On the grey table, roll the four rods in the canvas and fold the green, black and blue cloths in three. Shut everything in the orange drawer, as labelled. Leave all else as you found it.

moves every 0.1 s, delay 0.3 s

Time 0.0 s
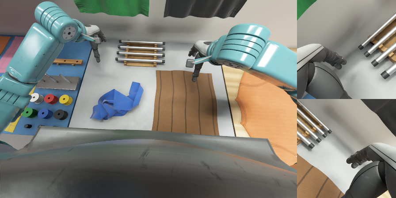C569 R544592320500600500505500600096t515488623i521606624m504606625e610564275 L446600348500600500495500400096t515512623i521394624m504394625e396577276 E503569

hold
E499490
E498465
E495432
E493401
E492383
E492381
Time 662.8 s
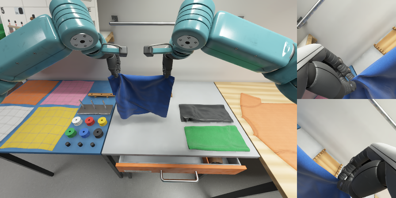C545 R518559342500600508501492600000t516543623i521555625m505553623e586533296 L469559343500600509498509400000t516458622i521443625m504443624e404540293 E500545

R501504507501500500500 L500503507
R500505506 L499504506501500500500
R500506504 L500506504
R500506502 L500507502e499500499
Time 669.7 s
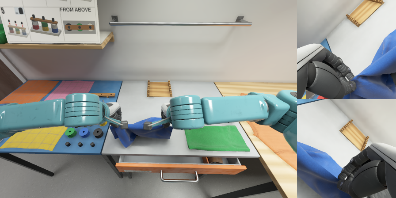C545 R517598312500600495502505600000t516543622i521555625m505553624e590555293 L469598313501600495498495400000t516458622i521443625m504443624e395560283 E500545

R501485509503500499500 L500485509503500500500
R500485509503500499500 L500485509503500500500
R500484511504500500500 L500485510504500500500
R500485512504500500500 L500485511504500500500
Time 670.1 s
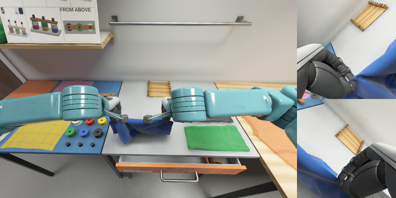C545 R517592315500600499501501600000t516543622i521555625m505553624e590552294 L469592316500600499498499400000t516458622i521443625m504443624e396557285 E500545

R500485513504500500500 L500485513504500500500e501489503
R500485514504500500500 L500485515504500500500
R500485515504500500500 L500485515504500500500
R501485516504500500500e501489501 L501485515504500500500
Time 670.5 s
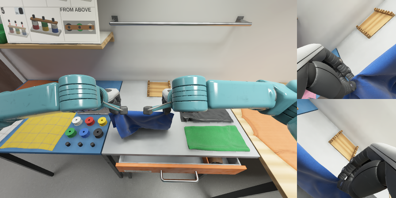C545 R518586320501600504502496600000t516543622i521555625m505553624e590549294 L469586321500600504498504400000t516458622i521443625m504443624e397554286 E500545

R501485516504500500500e501488501 L501485515504500500500
R500485515504500500500 L500485515504500500500
R500485515505500500500 L500485515505500500500
R500485515505500500500 L500485516505500500500
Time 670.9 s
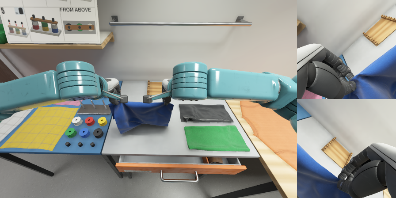C545 R518579327501599510501490599000t516543622i521555625m505553624e590545295 L469579327500599510499510401000t516458622i521443625m504443624e397550288 E500545

R500486516504500500500 L500486516504500500500
R500487516504500500500 L500487516504500500500
R501488516505500500500 L500488516505500500500
R501489516505500500500 L501490516506500500500
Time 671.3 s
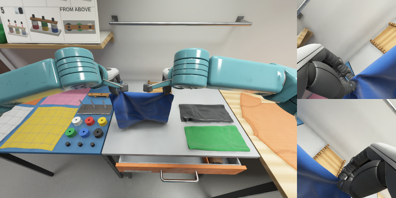C545 R518572334501599517502483599000t516543622i521555625m505553624e590541295 L469572334500599517498517401000t516458622i521443625m504443624e399547289 E500545

R500491517506500501500 L501492517506500500500
R500493518506500500500 L500493518505500500500
R500494518506500500500 L500493518506500499500
R500494518506500500500 L500494518506500499500e500497500
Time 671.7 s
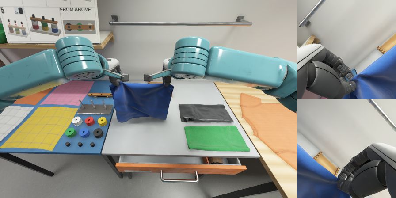C545 R518567341501597523501477597000t516543622i521555625m505553624e589539295 L469567342500597523499523403000t516458622i521443625m504443624e400546290 E500545

R500494517506500500500 L500494518506501500500
R500494517505500500500 L500493518506500500500
R500494518505500500500e498496501 L501494517506500500500
R500494518506500500500 L501494517506500500500
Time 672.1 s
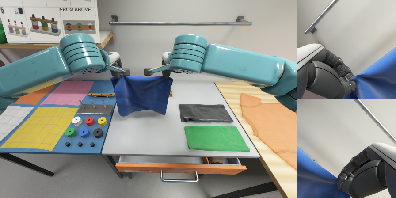C545 R518564349501595531501469595000t516543622i521555625m505553624e589539296 L469564350500595531499531405000t516458622i521443625m504443624e401545290 E500545

R501495517506500500500 L500495517505500500500
R501497515505500500500 L500497516505500500500
R500499514505500500500 L500499515505500500500
R500500514505500500500 L500500513504500500500
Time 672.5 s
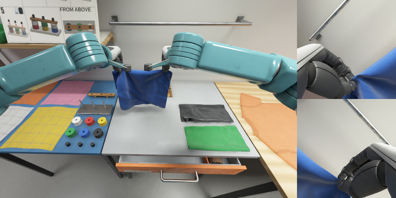C545 R518561357501592539501461592000t516543622i521555625m505553624e588537296 L470561358500592539498539408000t516458622i521443625m504443624e402545291 E500545

R500501513504500500500 L500501512504500500500
R501501513504500500500 L500501513504500500500
R500501513504500500500 L500502513504500499500
R500502512504500500500 L500502512504500499500
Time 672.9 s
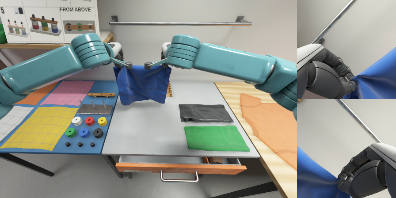C545 R518560364501589545501455589000t516543622i521555625m505553624e587539296 L470560365500589545498545411000t516458622i521443625m504443624e403546292 E500545

R500502512504500500500 L500501512504500500500
R500501512504500500500 L500501512504500500500e502499501
L500501507
R500500502 L500500502
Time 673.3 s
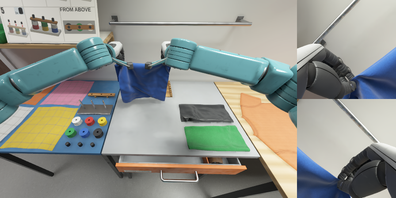C545 R518561370502587550501450587000t516543622i521555625m505553624e586540297 L470561370501587550499550413000t516458622i521443625m504443624e405548292 E500545

hold
hold
R501504500 L500502500
R500507499500500501500 L500505500
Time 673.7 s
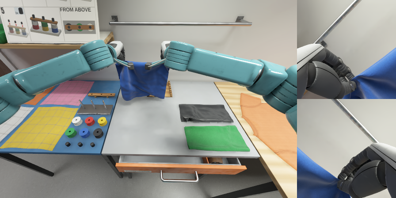C545 R518561373502585553501447585000t516543622i521555625m505553624e585541297 L470561374501585553499553415000t516458622i521443625m504443624e405547293 E500545

R500509497e503502499 L500506498
R500508495 L500506495
R500507490498499500500 L499506490498500500500
R500507485496499500500 L499506485497500500500
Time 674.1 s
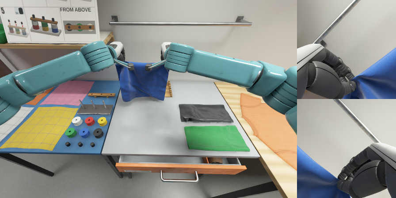C545 R518563373501585553502447585000t516543622i521555625m505553624e585542297 L470562374501585553499553415000t516458622i521443625m504443624e405548293 E500545

R500505481496500500500 L500505481496500500500
R500505479496500500500 L500505479496500500500
R499505478496500500500 L500505478496500500500
R499505478496500500500 L499506477495500500500
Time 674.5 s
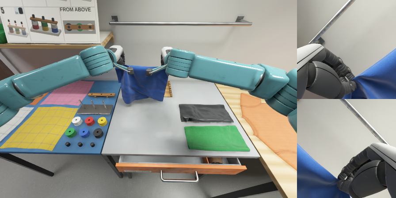C545 R518566369500586551501449586000t516543622i521555625m505553624e587543296 L470565369501586551499551414000t516458622i521443625m504443624e403549291 E500545

R499505478495500500500e503498499 L499506478495500500500
R500505478495500500500e503497499 L500505479495500500500e495497497
R500505479495500500500e502498499 L500505479495500501500
R500505480494500500500 L500506479494500501500
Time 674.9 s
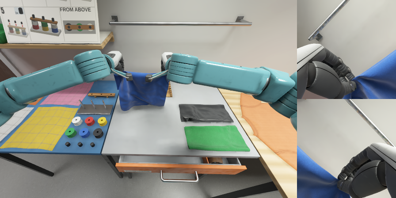C545 R518568359500589546501454589000t516543622i521555625m505553624e589544295 L469567360501589546499546411000t516458622i521443625m504443624e401550290 E500545

R500505480494500500500 L500507480494500500500
R500505480494500500500 L500506480494500500500
R500505479495500500500 L500505480495500500500
R499505481495500500500 L499505481495500500500
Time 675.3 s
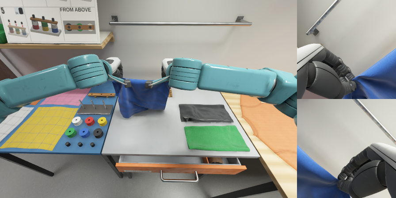C545 R518571350500592539501461592000t516543622i521555625m505553624e590543295 L469570350500592539498539408000t516458622i521443625m504443624e399550289 E500545

R499503488 L499504488
hold
hold
hold
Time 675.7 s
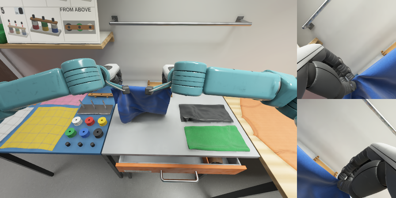C545 R518573341500595532501468595000t516543622i521555625m505553624e591544294 L469573341501595532498532405000t516458622i521443625m504443624e398551288 E500545

hold
hold
hold
hold
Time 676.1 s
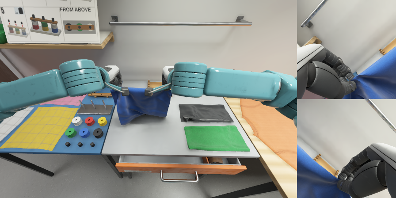C545 R518573339500595531501469595000t516543622i521555625m505553624e591544294 L469573340501595531498531405000t516458622i521443625m504443624e398551287 E500545

hold
hold
hold
hold
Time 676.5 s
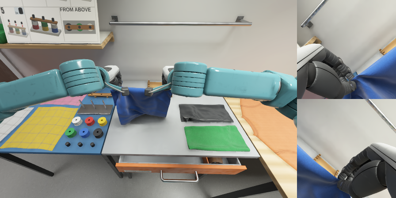C545 R518573339500595531501469595000t516543622i521555625m505553624e591544295 L469573340501595531498531405000t516458622i521443625m504443624e398551288 E500545

hold
hold
hold
hold
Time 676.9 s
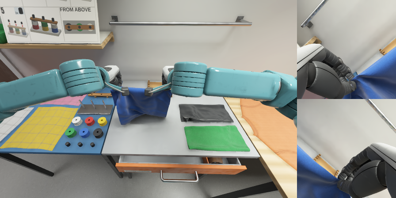C545 R518573339500595531501469595000t516543622i521555625m505553624e591544295 L469573340501595531498531405000t516458622i521443625m504443624e398551288 E500545

hold
hold
hold
R500496505498501500500 L501496504502499501500
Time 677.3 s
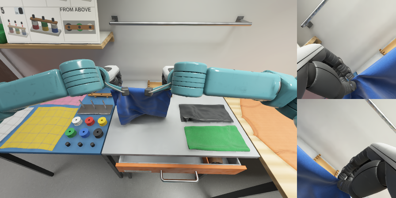C545 R518573339500595531501469595000t516543622i521555625m505553624e591544295 L469573340501595531498531405000t516458622i521443625m504443624e398551288 E500545

R500492510496501500500 L501492509504499503500
R500491512496500500500 L501491511504499503500
R500491513497500500500 L501492511504499503500
R500491513497500500500 L501492511505499503500
R500490512496500500500e496490502 L501491511505498503500e505493504
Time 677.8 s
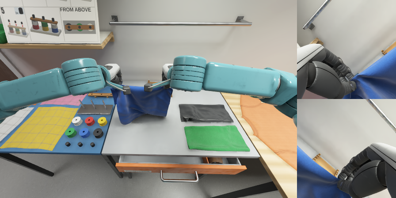C545 R518572341500596528502472596000t516543622i521555625m505553624e590543295 L469571342498594534498534406000t516458622i521443625m504443624e399550289 E500545

R500491512496500500500e496489502 L501491511505498503500
R500491512497500500500 L501492510505499503500
R500492512497500500500 L501493511505499503500
R500492512497500500500 L501494511504499503500
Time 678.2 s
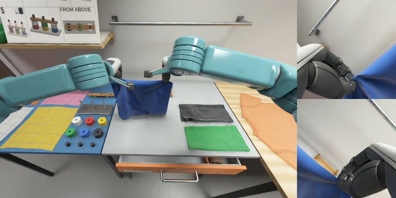C545 R518568347500597523502477597000t516543622i521555625m505553624e588540296 L469568347494592540499540408000t516458622i521443625m504443624e401548290 E500545

R500494512497500500500 L501495511504498504500
R501496513 L501496511503498504500
R501497513499500500500 L500497512503498504500
R500498513499500500500 L501498512503497504500
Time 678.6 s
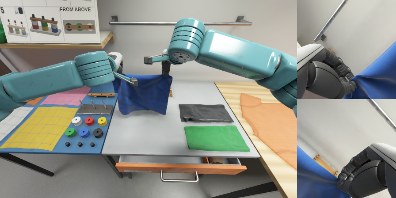C545 R518564352501598518502482598000t516543622i521555625m505553624e586537297 L470564352489588546498546411000t516458622i521443625m504443624e404546292 E500545

R500498513499500500500 L501498512502497504500
R501498513499500500500 L501499512502498504500
R501498512499500500500 L500499512503498504500
R500498512498500500500 L501499512503497504500e509494504
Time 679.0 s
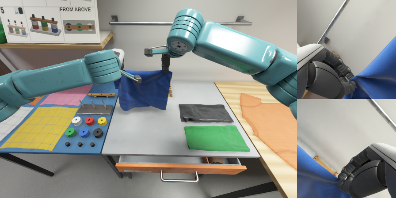C545 R518563357501599515502485599000t516543622i521555625m505553624e584536297 L470563357481585549499550413000t516458622i521443625m504443624e408545294 E500545

R500498513 L501498512503497505500e510494504
R500498513499500500500 L501498512502498505500
R500498512499500500500 L501499512502498504500
R500498512499500500500 L500498511503498504500
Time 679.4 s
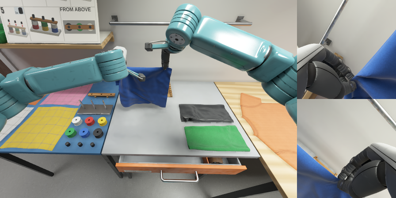C545 R518562363501599512502488599000t516543622i521555625m505553624e581535298 L470562363474582551499552415000t516458622i521443625m504443624e412544296 E500545

L501499507
R500499502
L500500500
hold
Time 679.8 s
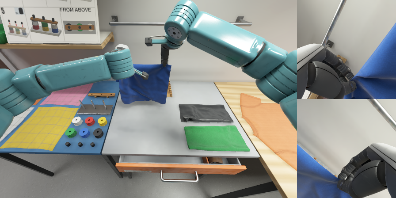C545 R518561368501599510502490599000t516544622i521555625m505553624e577534299 L470561368467578553498555417000t516458622i521443625m504443624e416543298 E500545

hold
R500502503501500500500 L500501503
R500503507503500500500 L500503507501499500500
R500504509505500500500 L500504509502499500500
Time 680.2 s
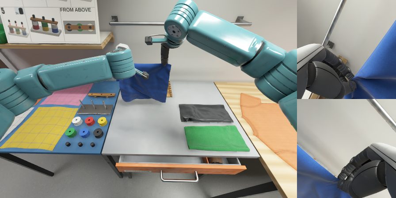C545 R518561369501599511502489599000t516544622i521555625m505553624e577534299 L470561369467578553498556417000t516458622i521443625m504443624e416543298 E500545

R500504509506500500500 L500505509
R500504507505500500500 L499504508502500499500
R499505505503500501500 L500505506
R500507503 L499505504
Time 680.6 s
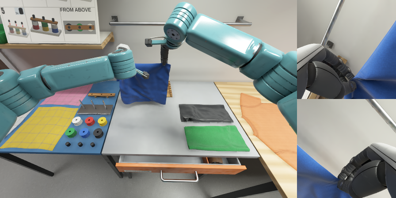C545 R518562371501599515502485599000t516544622i521555625m505553624e577535299 L470562371466577554499557418000t516458622i521443625m504443624e417544298 E500545

R500507501 L500506501
R500507498 L500507498499500500500
R500508495 L500507495
R500509493498500500500 L500508493498500500500
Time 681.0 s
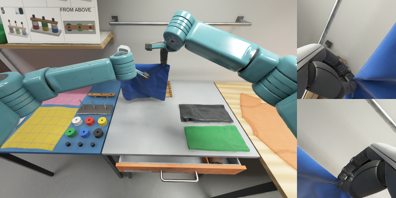C545 R518564374500598519502481598000t516544622i521555625m505553624e577537299 L470565374467577555499558419000t516458622i521443625m504443624e418546298 E500545

R500510491497500500500 L500509490497500500500e497500499
R500510488497500500500 L500509488497500500500
R500510486e508501498 L500509487498500500500
R500511486497500500500 L500511486497500500500
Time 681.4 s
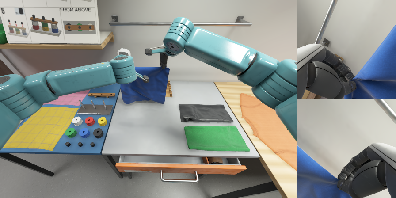C545 R518568372500598518502482598000t516544622i521555625m505553624e578539299 L470568372467577554499557418000t516458622i521443625m504443624e417547298 E500545

R500511487496500500500 L499511486497500500500
R500512487496500500500 L500512487496500499500
R500513487496500500500 L500513487495500499500
R500514487496500500500 L500513487495501498500
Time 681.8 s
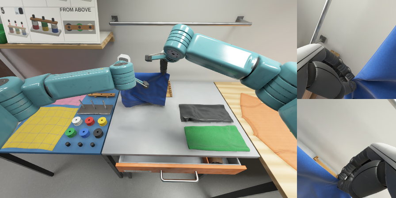C545 R518572366500599515502485599000t516544622i521555625m505553624e581540298 L470572366467580551499554416000t516458622i521443625m504443624e416548297 E500545

R499514487496500500500 L500514487496501498500
R500514487496500500500 L499514487496500498500
R500514487496500500500 L499514488495500499500e495503498
R500514488496500500500 L500514488495501499500e494503497
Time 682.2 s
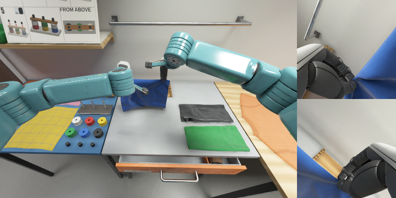C545 R518578360500600509502491600000t516544622i521555625m505553624e582543298 L470577360469583546499548412000t516458622i521443625m504443624e414551296 E500545

R499514488496500500500 L500513488495501498500e495504497
R500514487496500500500 L500513487495501498500
R500514487496500500500 L500514488495501498500
R500514488496500500500 L500514488495501498500
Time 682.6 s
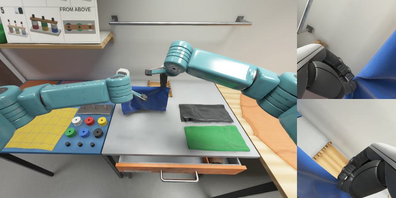C545 R518584355500600503502497600000t516544622i521555625m505553624e584546297 L469584355471587541499542409000t516458622i521443625m504443624e412553295 E500545

R500514488496499500500 L499514487496501499500
R500513487496500500500 L499512487496501498500
R500512486496500500500 L500511487495500498500
R499510486497500500500 L499509486495500497500
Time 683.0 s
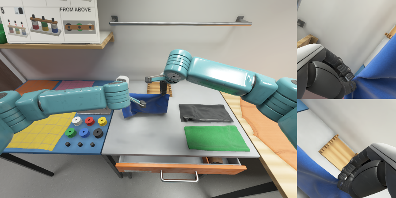C545 R518590349500600498502502600000t516544622i521555625m505553624e585549296 L470590349474590535499536407000t516458622i521443625m504443624e410556293 E500545

R500507485 L499508485494501496500
R500505484e504500498 L499506485494502495500
R500504484499500500500 L499504485494501495500
R500503484 L499503484494501495500
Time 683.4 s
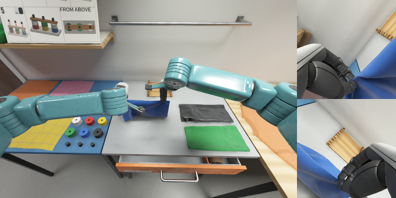C545 R518595343499600493502507600000t516544622i521555625m505554624e586552295 L469595343478593529500530404000t516458622i521443625m504443624e408559291 E500545

R500504483 L499504484494501495500
R499503483499500500500 L499503485494501495500e491499495
R499502484 L499503485494501495500e491499495
R500502484 L499502485494501496500e493500496
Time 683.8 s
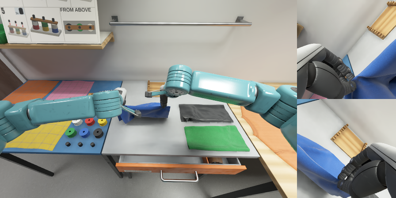C545 R518597336499600492502508600000t516544622i521555625m505554624e588553294 L469597336485597521499521402000t516458622i521443625m504443624e404561289 E500545

R500501484 L500501485494500497500e495500497
R500501484501500499500 L500500485495500498500
R500501484 L499501485495500498500
R500501483 L499501485495500498500
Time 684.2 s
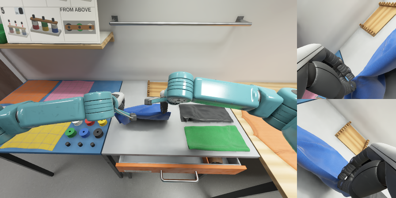C545 R517598329499600491502509600000t516544622i521555625m505554624e589554293 L469598329492599512499512401000t516458622i521443625m504443624e400561286 E500545

R499500484500500500500 L500500486495500498500
R500500484501500500500 L500500485495500498500
R500500484 L499500485495500498500
R500500484 L499500485495500498500
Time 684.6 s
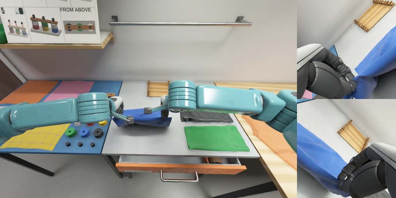C545 R517599322500600492502508600000t516544622i521555625m505554624e590555293 L469599322496600505499505400000t516458622i521443625m504443624e398561285 E500545

R499501484500500500500 L500501485495500498500
R499501488 L500501489496500499500
Re500497501
hold
